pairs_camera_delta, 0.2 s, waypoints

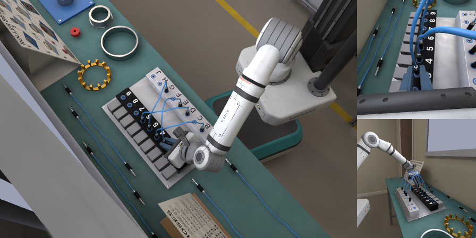R -43 80 1159, -58 -15 80, 62 -72 32, 13. Base. Camera 1195, 2 -39 -92

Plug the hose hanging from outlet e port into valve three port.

position x=+1 y=+1 z=+4 rotation rx=-0.5 ry=+0.9 rz=-0.4 grip=-13 | base forward=+1 left=+0 turn_left=+0.0
